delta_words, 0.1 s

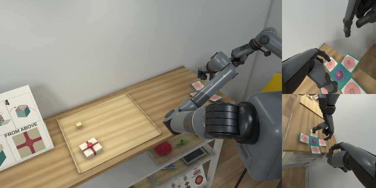R 484 705 1087, 2 98 17, -98 -1 19, 0, tips 35 77 94, 30 110 120, 6 40 65, -13 38 59. L 316 760 1027, 1 100 -1, 30 -1 -95, 45, tips 17 -4 121, 27 -87 123, 6 -44 73, -13 -40 65. Camera 833, -3 63 78, 100 5 0

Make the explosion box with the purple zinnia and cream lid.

R right 0t501500500i500501500m500500499r501500501 L up 6 tipaway 0 open 1t500501501i500498501m500500501r500500501
